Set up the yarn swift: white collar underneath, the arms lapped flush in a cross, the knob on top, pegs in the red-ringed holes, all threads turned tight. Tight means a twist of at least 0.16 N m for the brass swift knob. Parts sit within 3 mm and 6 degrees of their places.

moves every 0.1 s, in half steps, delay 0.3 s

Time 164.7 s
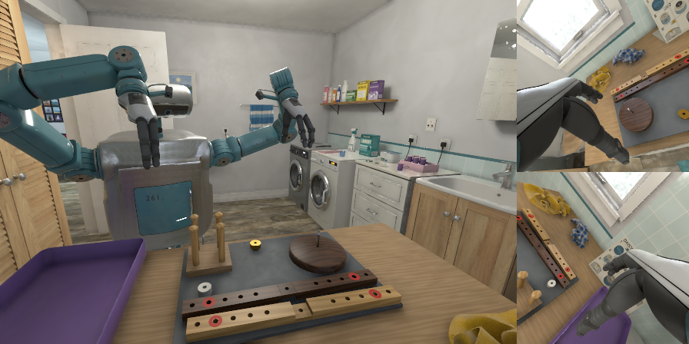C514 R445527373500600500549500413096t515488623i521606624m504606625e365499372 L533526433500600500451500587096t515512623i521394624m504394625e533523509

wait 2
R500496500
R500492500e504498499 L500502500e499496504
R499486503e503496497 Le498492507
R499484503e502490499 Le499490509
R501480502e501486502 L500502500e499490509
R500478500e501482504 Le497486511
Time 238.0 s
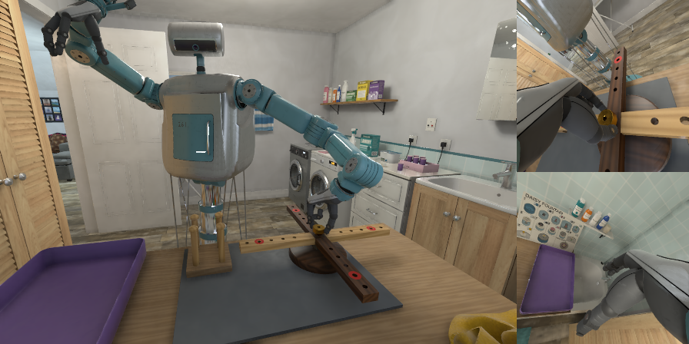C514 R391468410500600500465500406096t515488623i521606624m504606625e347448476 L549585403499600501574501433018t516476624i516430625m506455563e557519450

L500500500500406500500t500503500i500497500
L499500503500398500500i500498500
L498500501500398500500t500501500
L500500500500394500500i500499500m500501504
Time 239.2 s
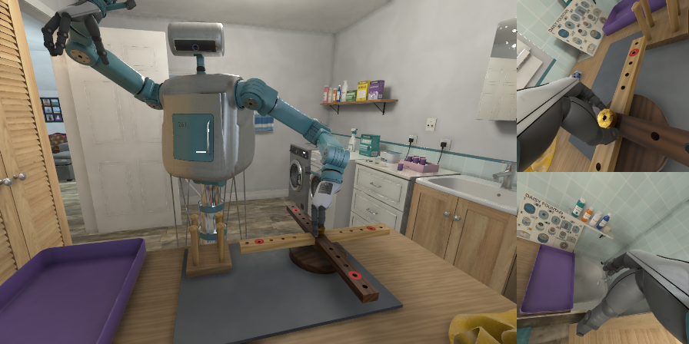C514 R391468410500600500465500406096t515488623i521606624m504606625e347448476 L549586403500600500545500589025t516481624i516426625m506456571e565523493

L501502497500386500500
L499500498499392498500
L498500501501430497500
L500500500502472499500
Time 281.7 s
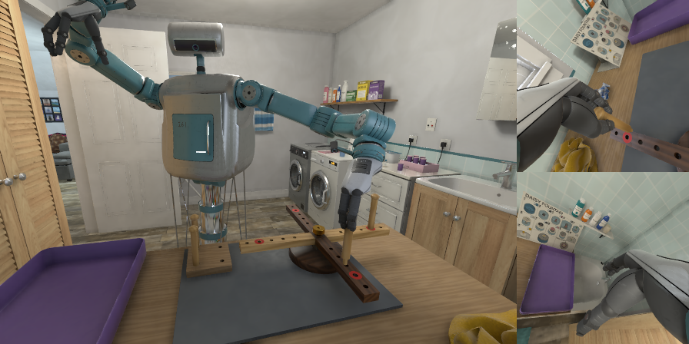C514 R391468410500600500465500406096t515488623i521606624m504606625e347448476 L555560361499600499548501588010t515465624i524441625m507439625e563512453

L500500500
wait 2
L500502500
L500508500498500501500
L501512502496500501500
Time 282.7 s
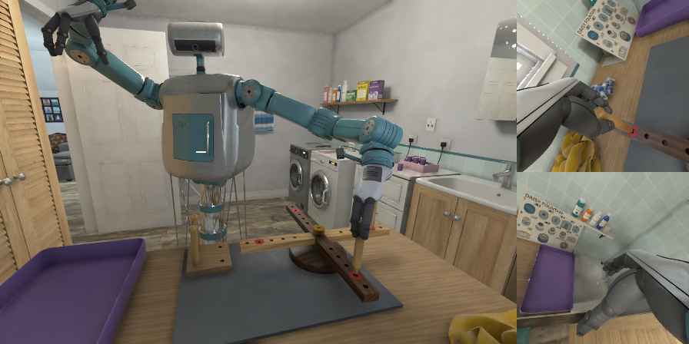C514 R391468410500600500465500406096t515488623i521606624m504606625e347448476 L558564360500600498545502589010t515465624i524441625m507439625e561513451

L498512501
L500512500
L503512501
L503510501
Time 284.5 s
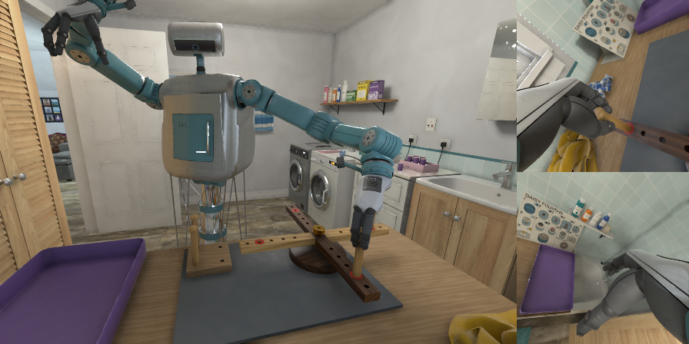C514 R391468410500600500465500406096t515488623i521606624m504606625e347448476 L559569360499600497545503589015t515468625i524439626m507437626e560516451

L498468501
L485452507
L466446513500504500500e524466518
L435464518500508500500
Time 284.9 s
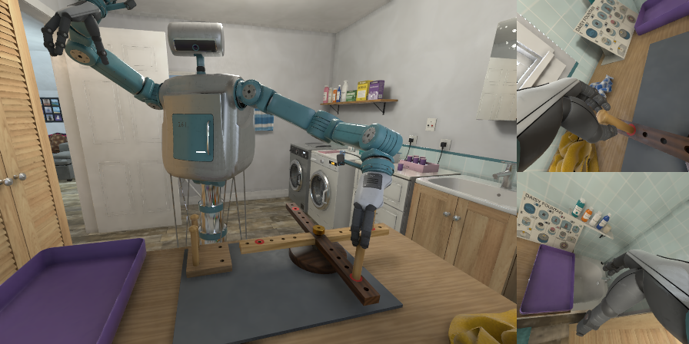C514 R391468410500600500465500406096t515488623i521606624m504606625e347448476 L559566360500600497545503589031t515476625i524430626m507430626e560515451

L405490524502510499500
L391504526502510499500
L391508526500510500500
L391510528501512502500
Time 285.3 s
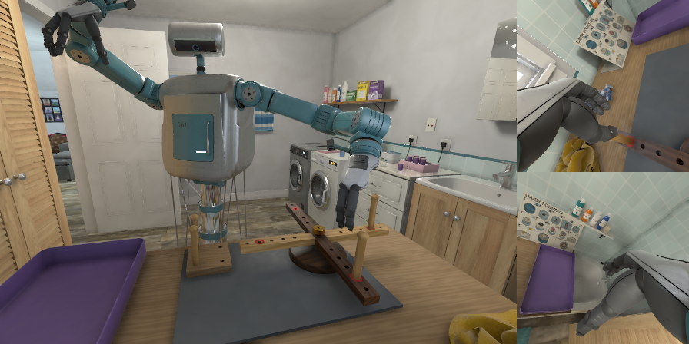C514 R391468410500600500465500406096t515488623i521606624m504606625e347448476 L549558363500600497548503588032t515477625i524430626m507429626e564510455

L391512528501512502500
L391510526501512502500
L391512528503512501500
L391512528503512501500
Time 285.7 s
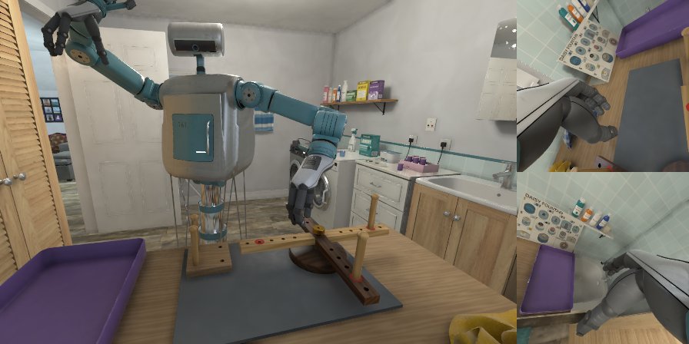C514 R391468410500600500465500406096t515488623i521606624m504606625e347448476 L526560369500600498555502584032t515477625i524430626m507429626e565511456

L393514527500510500500
L393514525500510500500
L391514526500512500500
L391516528501512502500
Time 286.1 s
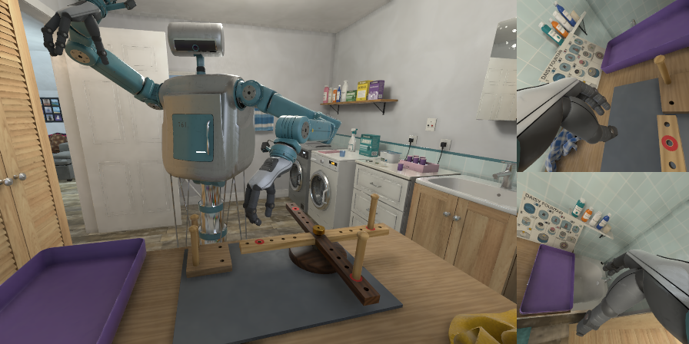C514 R391468410500600500465500406096t515488623i521606624m504606625e347448476 L503562374500600499561501579032t515477625i524430626m507429626e561516453

L393518527503510501500
L399518525502510499500
L407518523500510500500
L430516518500508500500
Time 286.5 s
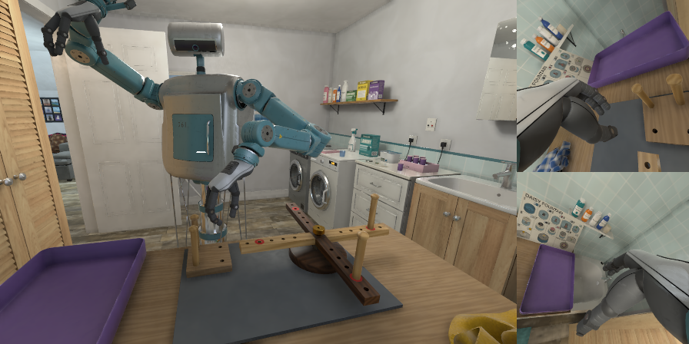C514 R391468410500600500465500406096t515488623i521606624m504606625e347448476 L483565379500600499567501574033t515477625i524430626m507429626e551527447

L457514511
L481508506500502500500
L494504502
hold
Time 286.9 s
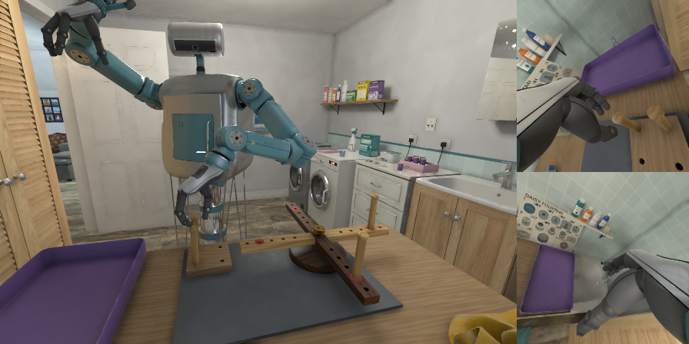C514 R391468410500600500465500406096t515488623i521606624m504606625e347448476 L463569384501600500572500570033t515477625i524430626m507429626e539535443

hold
hold
L502510499501500502500
L500524500
L500538500
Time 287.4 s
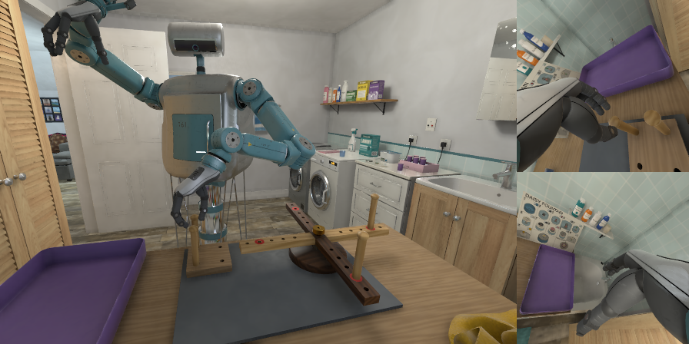C514 R391468410500600500465500406096t515488623i521606624m504606625e347448476 L462570385500600500572500569033t515477625i524430626m507429626e537536442

L500546500
L500542500500502500500
L500532500
L500518500
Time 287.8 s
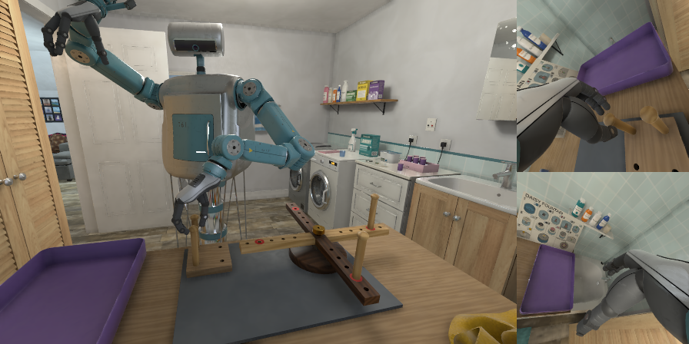C514 R391468410500600500465500406096t515488623i521606624m504606625e347448476 L462576385500600500572500569033t515477625i524430626m507429626e537537444

hold
hold
hold
L500500500t501493500i499506500m500506500
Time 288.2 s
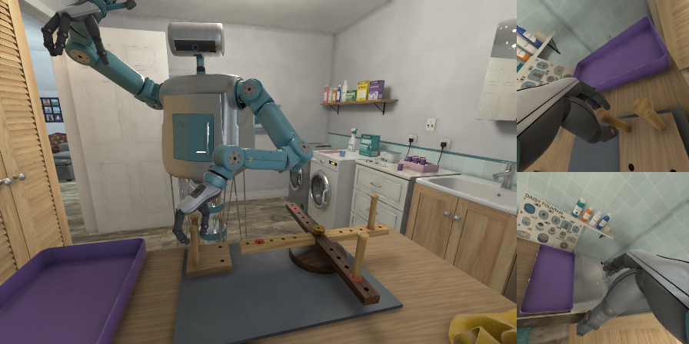C514 R391468410500600500465500406096t515488623i521606624m504606625e347448476 L462581385500600500573500569033t515477625i524430626m507429626e536539446

L500502500
Lt500493500i500506500m500506500
Lt500494500i500506500m500506500
Lt500495500i500506500m500506500
Lt500495500i500506500m500506500
Li500507500m500506500
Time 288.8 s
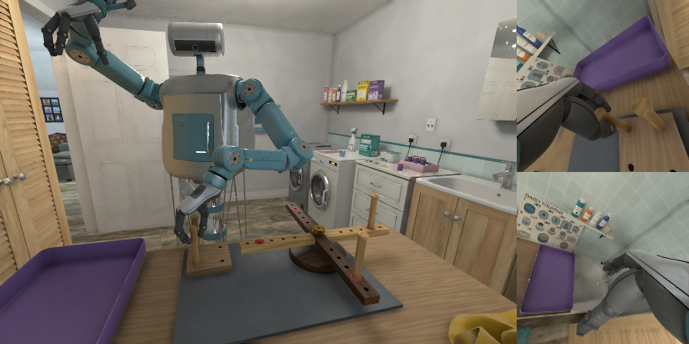C514 R391468410500600500465500406096t515488623i521606624m504606625e347448476 L462582385500600500573500569021t515471625i524435626m507435626e536539446

L500498500t500496499i500502499m500502499
L500488500t501491497i499503498m499503498
L502476499t501486495i499504497m499505496
L513456502
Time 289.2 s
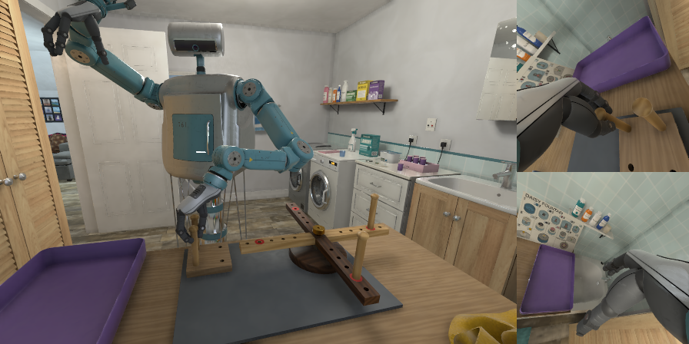C514 R391468410500600500465500406096t515488623i521606624m504606625e347448476 L462582385500600500573500569013t515468625i524440626m507440626e536539446

L531442505t501488496i499507498m500506497
L555442510i498507498
L578452515m500506498
L589458516
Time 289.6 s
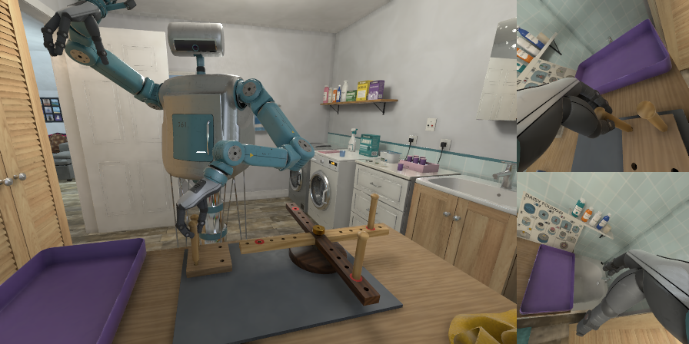C514 R391469410500600500465500406096t515488623i521606624m504606625e347448476 L463577385500600500573500569010t516465624i524441625m506441625e538537445

L593464517
L595468516500498500500e574418544
L594472519e569410547
L587480517e550438552
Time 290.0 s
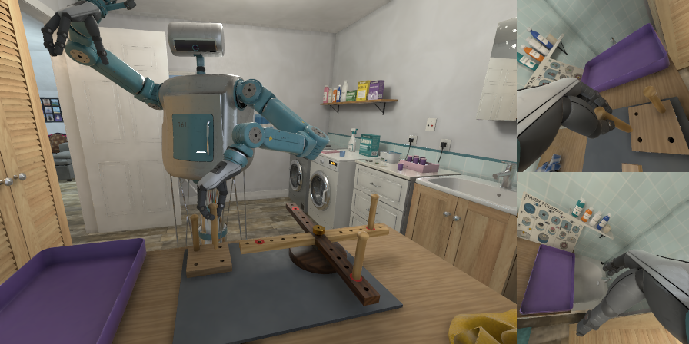C514 R391468410500600500465500406096t515488623i521606624m504606625e347448476 L478566388500600500573501569010t516465624i524441625m506441625e552527449

L576492516e529480554
L555506510
L533514506
L515510502
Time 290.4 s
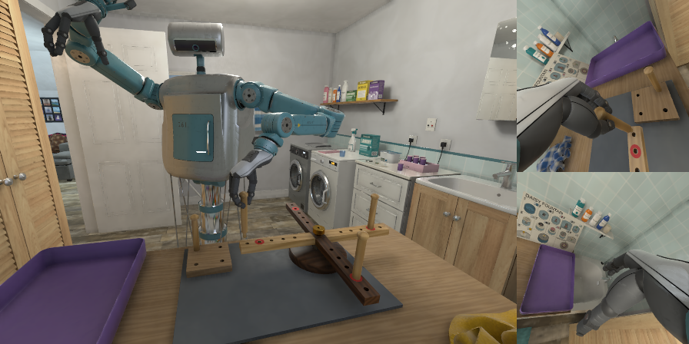C514 R391469410500600500465500406096t515488623i521606624m504606625e347448476 L495560391499600499572501569010t516465624i524441625m506441625e566511459

hold
hold
hold
L500504500
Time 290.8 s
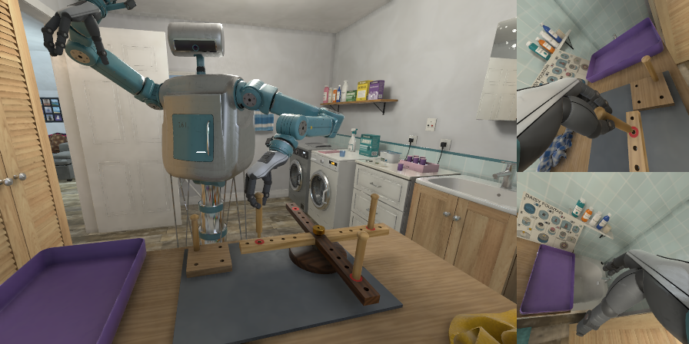C514 R391468410500600500465500406096t515488623i521606624m504606625e347448476 L505561393499600500572501569010t516465624i524441625m506441625e567512465

L500508500
L500510500498500501500
L503512501
L503512501
L500512500
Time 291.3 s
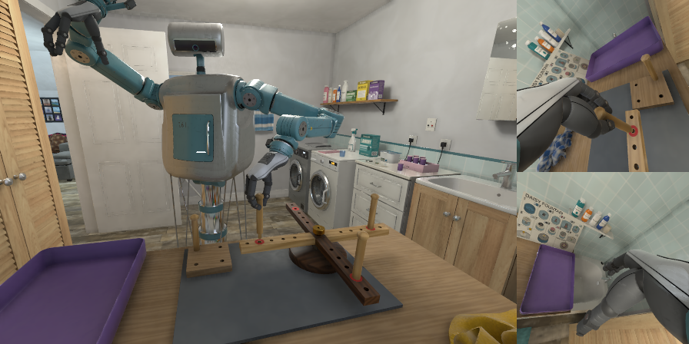C514 R391468410500600500465500406096t515488623i521606624m504606625e347448476 L505562393500600500572501569010t516465624i524441625m506441625e567513465

L500510500499500503500
L500512500
L500512500500500500500
L500512500
